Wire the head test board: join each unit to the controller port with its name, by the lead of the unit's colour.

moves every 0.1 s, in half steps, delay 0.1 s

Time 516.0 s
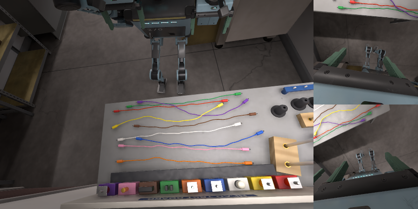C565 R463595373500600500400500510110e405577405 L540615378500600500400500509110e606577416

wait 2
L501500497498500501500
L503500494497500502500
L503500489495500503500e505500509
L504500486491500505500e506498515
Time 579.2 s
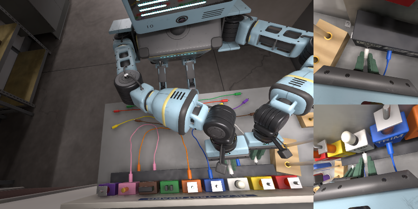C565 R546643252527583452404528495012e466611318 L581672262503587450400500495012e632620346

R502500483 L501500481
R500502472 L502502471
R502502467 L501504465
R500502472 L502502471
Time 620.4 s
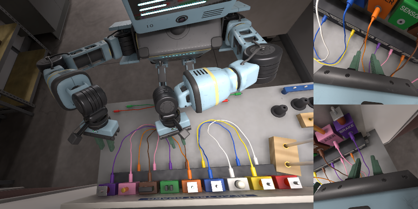C565 R439635271488587452403500524030e387608343 L507647274516587453406500466030e570601326

R482526561503536501500 L572494560500462500500
R482530561503536501500 L571512563500462500500
R482534561502538499500 L571522563501462497500e545488511
R482534561500538500500 L569526564502462499500
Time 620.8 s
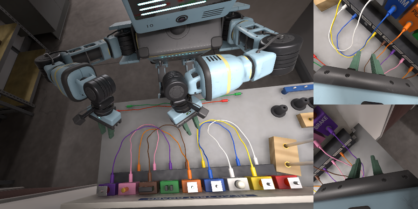C565 R435640285475587457413500550030e384609346 L521645287529587459419499441030e580596329

R482532561501538502500 L568526567500462500500
R484532560503536501500 L570526566500464500500
R483532563502538499500e492506509 L570526566502462499500
R483532563500538500500e493500511 L567526565502462499500
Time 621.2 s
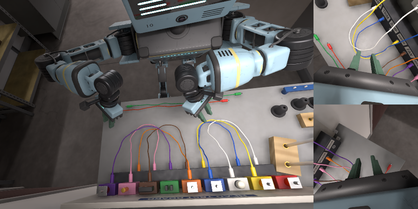C565 R431648300463587467433500574030e381611349 L538651303540587470441499419030e593596332

R483532563500536500500 L566526566502462499500
R484532560500536500500 L568526567500462500500e548500519
R484536560503538501500 L567528568500462500500e549502521
R486540556503538501500 L563530565502464499500e548508519
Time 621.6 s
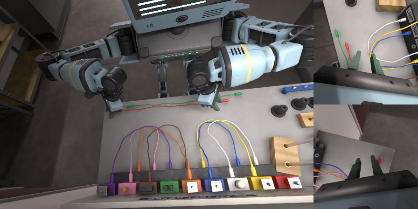C565 R427655313455587478456500590030e379613351 L553656317546587483466499406030e604596336

R488548548500538500500 L555542556502464499500e541518511
R491552537500538500500 L545552546500462500500e533524504
R495550524500536500500 L526554529500464500500e513526495
R497544511500530500500 L510546513500470500500
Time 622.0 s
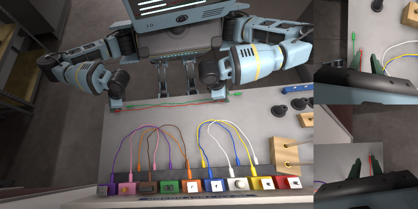C565 R425666323450586491483500598030e379616350 L564666329550587496493500400030e611601337

R499530503500518500500 L499530503502482499500
R500514500 L498516501
R500504500
hold
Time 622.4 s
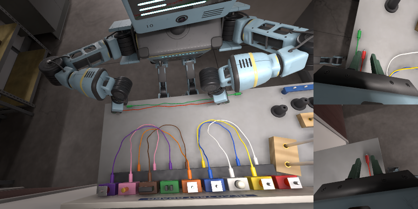C565 R424671324450586497494500600030e379618348 L564672329550587503504501400030e610603335

hold
L499500498
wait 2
R501518502502504499496 L497514502498498501496
R505534504502506499500 L495530503497496499500
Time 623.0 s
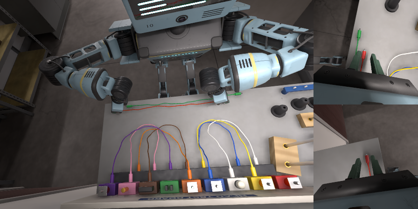C565 R425671324450586497494500600029e379619348 L564672329550587503504500400030e610604335

R502538503 L497534502499496498500
R500530500 L498530501500498500500
R500524500499500498500 L500526500
R501520502 L500520500
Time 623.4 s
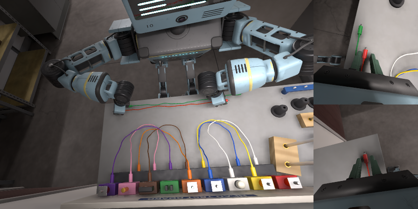C565 R425678324450587499496499600026e380621347 L563678330550586503507500400026e609607333

hold
R500504500 L500502500
hold
hold
R500504500500500500474 L500502500500500500474
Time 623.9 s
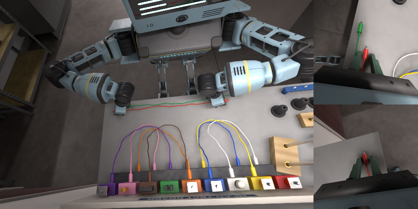C565 R425680324450587498496500600026e379623347 L563681330550586503507499400026e608608332

hold
hold
hold
hold
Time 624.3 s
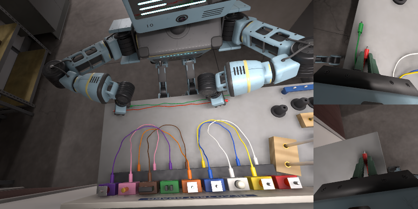C565 R425680324450587498496500600012e380623347 L563681330550586503507499400012e608608332

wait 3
R504478495499488498500e500480507 L498484497501514502500
R510452494499474498500e499472510 L494464494501528502500e500472512
R524432493499470498500e505466501 L494446494500532500500
R540430489499470498500e520460486 L492442491500532500500
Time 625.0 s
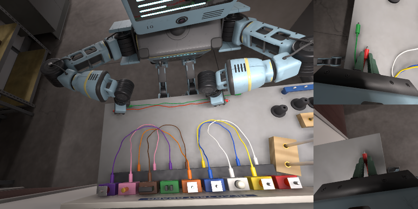C565 R427674324452587492484501599012e380618348 L562676329550587496493499400012e609603334

R562440480499470498500e538456466 L499444482502532499500
R580450475499470498500e556456452 L506448474502532499500
R592460471498470497500e567458448 L509450467500532500500
R598466469498470497500e574460448 L511452464500532500500
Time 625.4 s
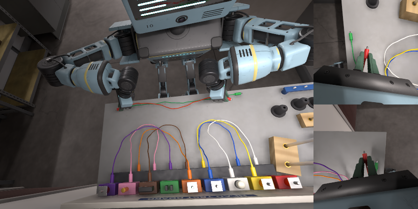C565 R438662320455588482465502594012e387610341 L562665326548587486473500404012e611599338

R599466468496470498500e576464452 L515456462500532500500
R598468469496470498500e576468459 L516458459500530500500
R598468469498470497500 L516460459500532500500
R596468470498470497500 L516462459500532500500
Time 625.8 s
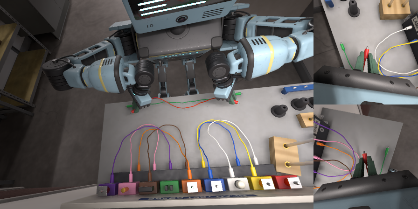C565 R462654312463588470443504582012e408601329 L566654316542587474448500415012e619597344

R599472468498468497500 L515462454500532500500
R600476466498470497500e572484477 L516466452500532500500
R600480466496470498500e574486481 L518470451500532500500
R602482465496470498500e572492482 L517474449500532500500
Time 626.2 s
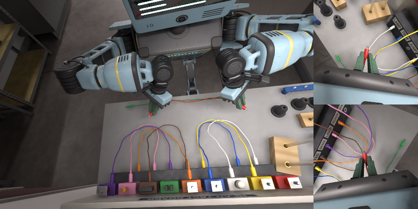C565 R484648305473588462426506567012e424598324 L569646306535587464429500430012e625599349

R601490463498470497500e571500483 L516478447500532500500
R602496460498468497500 L517482444500534500500
R599500459495468496500 L517488444501534502500
R599504459495470496500 L514492444501532502500
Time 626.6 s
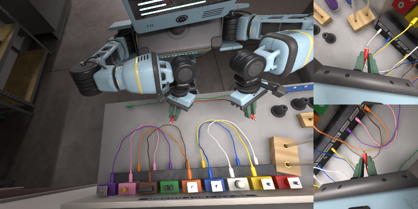C565 R506646297484588455413508548012e440599320 L573641295525587457414500449012e629602351

R601508458496470498500 L513496442500532500500e513526499
R600510457498470497500 L514500444500532500500e515532498
R597518456498468497500 L516502443500534500500
R590528453496468498500 L513502442500534500500
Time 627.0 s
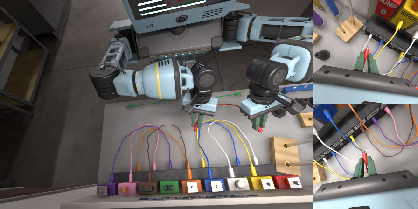C565 R525647289495588452405511530012e451602319 L576640284515587453405500468012e631606351

R575546450496470498500 L513502442500532500500
R561562449497470495500 L512504445500530500500
R540572449497470495500 L512504445498520501500
R521572451496474498500 L509504447
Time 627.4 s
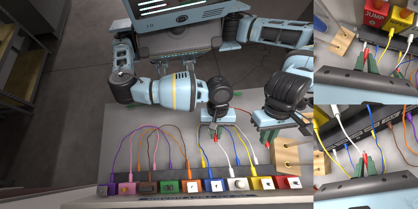C565 R542657279508587451401513507012e462610317 L579641271504587451400500492012e632611350

R507562452497484499500 L507506448
R503548457 L503508450
R502532464 L502506464
R502522471 L500504477500500500500
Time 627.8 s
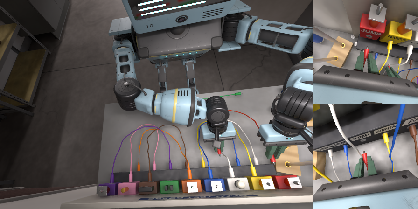C565 R545671268514586451401514495012e464621315 L581642259502587450400499495012e627612344

R501510481 L499500487
R500504488 L499500491
hold
R499500498
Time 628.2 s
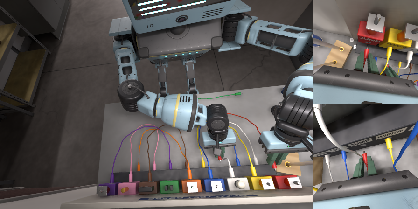C565 R546673264515586451401514495012e465622315 L581642256502587450400500495012e626613343

hold
hold
R498500492 L501498497
R498500485 L503498494
R500500484 L501498490
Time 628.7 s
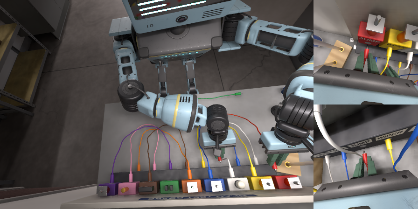C565 R545673263514586451401514495012e465622315 L581642256502587450400499495012e626612343

R501500486 L500500488
R501500486 L501500486
R502500483 L501500481
R502500476 L499502475
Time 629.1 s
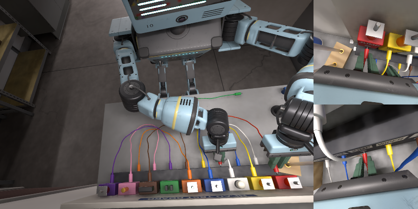C565 R545673260515586451401514495012e467623315 L582642253502587450400499495012e624613341

R500502468 L503502468
R498502473 L502502476
hold
hold
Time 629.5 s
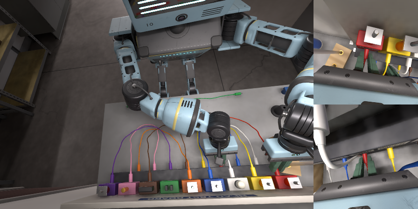C565 R546673258514587453401513495012e468624316 L582642251502588452400500495012e622613339

R499502478
R499502482 L502502483
R499500494 L501500495e507492508
R499500503 L501500502
R499500503 L500500504
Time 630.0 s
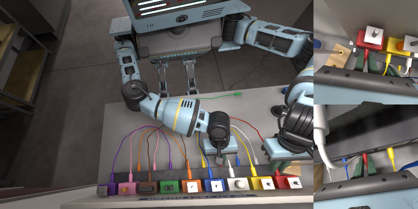C565 R546673258515586451401514495012e467623315 L582642251502587451400500495012e623612340

hold
hold
hold
R499500503500500500515 L499500503500500500515
hold
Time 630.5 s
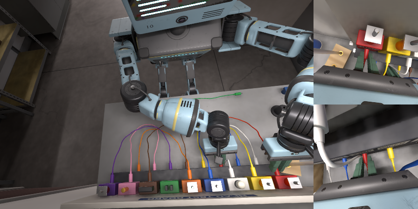C565 R546673258515586451401514495012e467623315 L582642251502586450400499495012e624612341

R499500503
hold
hold
hold
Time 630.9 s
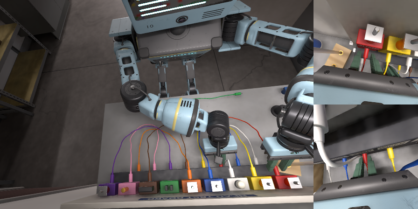C565 R546673258515586451401514495012e467623315 L582642252502586450400499495027e624612341

hold
hold
hold
hold
R498486520 L499486519500500500503
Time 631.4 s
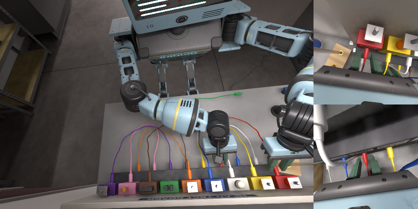C565 R545673259515586451401514495027e467623315 L582642252502586450400499495027e624612341

R492470542500500500503 L500474539
R481454552500504500500 L499468558500496500500
R471446549502510499500e467454503 L498472565502492499500
R455434538503520501500e467446507 L499476567502480499500
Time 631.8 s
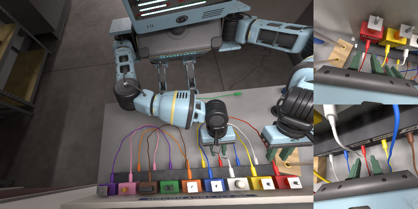C565 R543665267514586451401514497030e462619315 L581637261503586450400500493030e627610345

R441424529504528502500 L501484566500470500500
R433420527502534503500 L502494568500466500500
R428424527502536503500 L502500568500464500500
R420444537505536504500 L501510566500464500500
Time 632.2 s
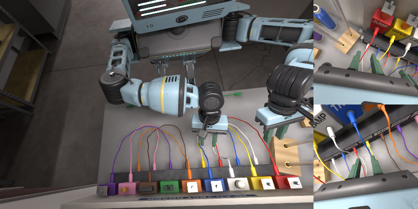C565 R530649274502586450402513518030e455607317 L581634276514586452404499472030e631607350

R410466545505536504500 L501516566502464499500
R407492551504536502500 L500522564502464499500e503488510
R406510556504536502500 L500526564500464500500
R407522558505536504500 L502528564500464500500
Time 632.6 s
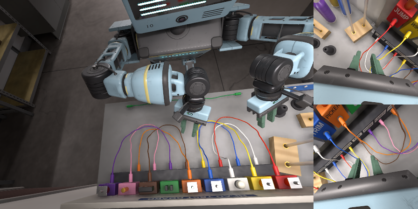C565 R511643285488587453410511543030e444600319 L581638290526587457415499447030e632605352

R408524557505536504500 L502530564502464499500
R407524558504536502500e441496513 L502530564502464499500
R407524558504536502500e440496516 L499528563500466500500
R408524560505536504500e440500516 L500528564499466498500
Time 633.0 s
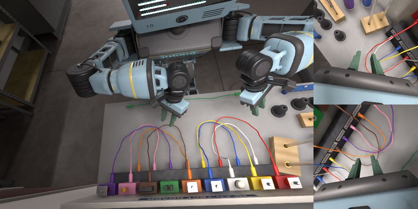C565 R491648297475588459424508565030e430599321 L582645304536587466432500427030e632605353

R408524560505536504500e443504517 L500528564499464498500
R408524560505536504500e438506520 L499530563500464500500
R409524562504536502500e437510522 L500530564501464502500
R409524562504536502500e435510528 L500530564502464499500
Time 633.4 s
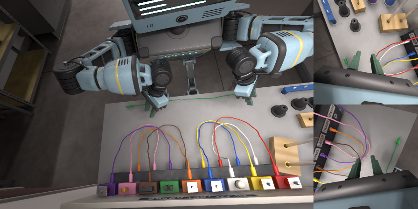C565 R472653310464588469443505582030e417600325 L581651318544586476453499412030e631604352

R409524562504536502500 L498530565502464499500
R410526561505536504500 L496534562500464500500
R415528558505536504500 L498538557500464500500e495502491
R428540551504536502500 L500546548500464500500e491506489
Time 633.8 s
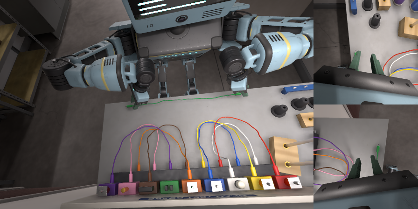C565 R450659325455588483470502595030e399604334 L581660333549587491482500402030e630605350

R443552542504534502500 L498552536500466500500
R468554525504532502500 L499548522500468500500
R490544510502530503500 L501540509500472500500
R499530503502518503500 L501526502500484500500
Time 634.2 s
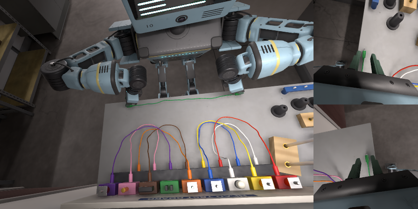C565 R442670331451587496493500600030e394611335 L581670338550586503506500400030e628609346

R501516502 L500514500
R500506500
hold
hold
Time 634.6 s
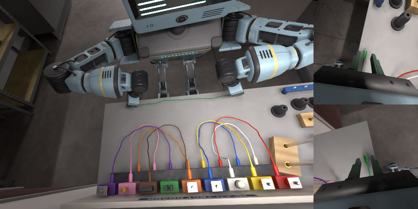C565 R442672331450587498496500600030e394612334 L581671339550586504508500400030e628610346

R503514498499498498496e503500498 L497516499499498503496
R503528498499496498500 L495532499
R503532498500496500500 L497536499e494512490
R502530499e508502493 L500532500e491500492
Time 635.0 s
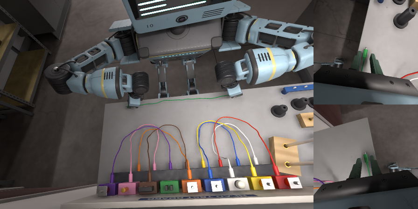C565 R443677330450587497494500600026e395613333 L580677338549587505509500400026e628612344

R500524500e507492496 L500524500e494494497
R500518500e506492499 L500518500e494492497
R501510502 L498510501
R500504500
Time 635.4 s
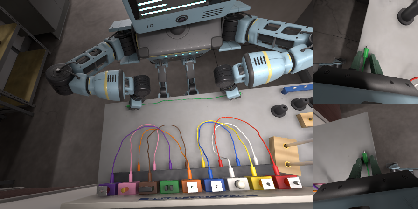C565 R443680330450587497494500600026e397612332 L580681338550587504509500400026e626611343

hold
hold
R500502500500500500475 L500502500500500500474
hold
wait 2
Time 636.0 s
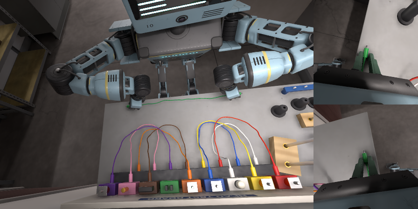C565 R443680330450586497494500600013e397612332 L580681338550587504509499400013e626611343

hold
hold
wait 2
R503484494499484498500 L496476498499514503500
R506462487499470498500 L490450494496530505500
